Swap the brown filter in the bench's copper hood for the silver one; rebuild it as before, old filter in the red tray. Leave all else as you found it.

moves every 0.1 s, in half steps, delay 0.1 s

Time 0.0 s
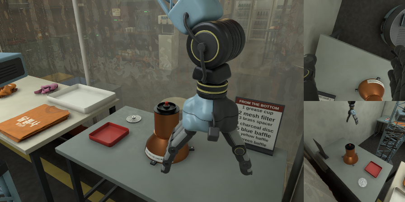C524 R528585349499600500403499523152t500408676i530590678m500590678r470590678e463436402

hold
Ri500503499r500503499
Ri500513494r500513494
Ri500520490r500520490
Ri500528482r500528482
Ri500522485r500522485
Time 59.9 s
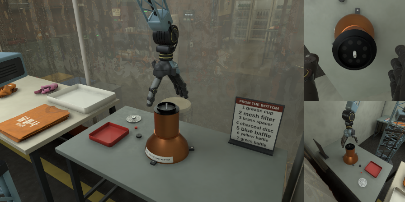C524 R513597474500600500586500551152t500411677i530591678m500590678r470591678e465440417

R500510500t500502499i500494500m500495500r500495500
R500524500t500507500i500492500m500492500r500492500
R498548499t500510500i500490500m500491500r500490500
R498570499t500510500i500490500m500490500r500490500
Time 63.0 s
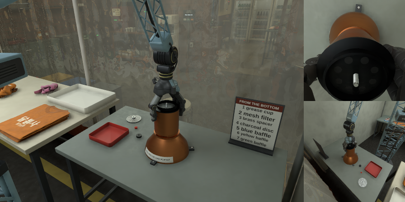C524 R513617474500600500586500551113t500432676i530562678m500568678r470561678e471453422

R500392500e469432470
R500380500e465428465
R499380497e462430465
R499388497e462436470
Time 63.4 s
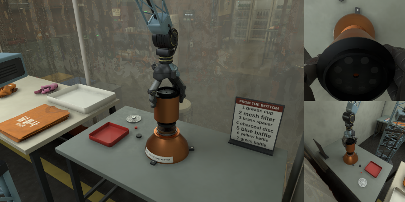C524 R513597474500600500586500551113t500432676i530562678m500568678r470561678e464439417

R501402491e467448470
R509432470
R518460448
R526490420
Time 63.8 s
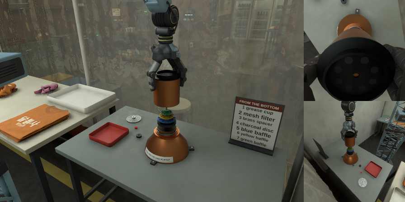C524 R514578472500600500586500551113t500432676i530562678m500568678r470561678e457428411

R529508403
R529530394e514518438
R529546398e521530443
R527566409e528544454
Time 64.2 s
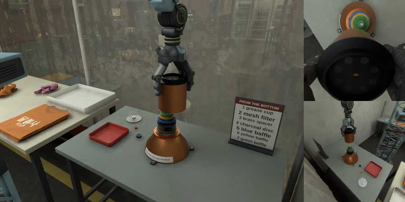C524 R519579454500600500586500551113t500432676i530562678m500568678r470561678e458428400

R526580420e532550466
R519590430e537560473
R520592433e536562475
R518596436e535568477
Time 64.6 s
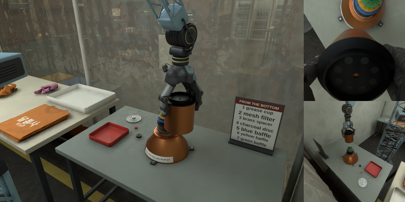C524 R524595437499600500586500551113t500432676i530562678m500568678r470561678e464438391

R518594436e533570476
R518594436e532572475
R519594434e530574474
R519594434e528578473
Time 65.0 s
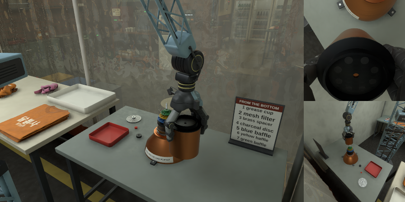C524 R528615424499600500586501551113t500432676i530562678m500568678r470561678e471453386

R518594436e524576472
R515590444e522578476
R512584453e519574481
R507568474e514558492
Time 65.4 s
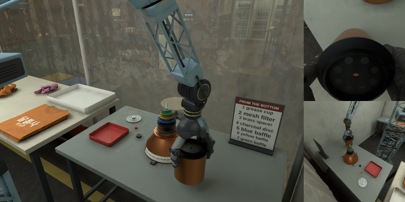C524 R532635411499600500586501551113t500432676i530562678m500568678r470561678e476469380

R505552489e511542502
R500532500e508526507
R499522502t500521501i500488500m500487501r500488500e505516508
R499510502t500507500i500496500m500495500r500496500e502508504
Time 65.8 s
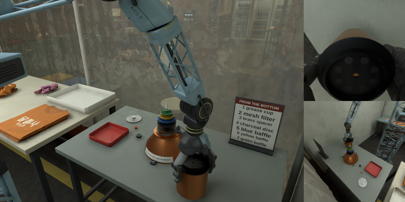C524 R533647408499600500586500551113t500432676i530562678m500568678r470561678e479480379

R499502502498500499500t500499500i500501500m500501500r500501500e501502503
hold
Ri500501500m500501500r500501500
Rt500500501i500501500m500501500r500501500
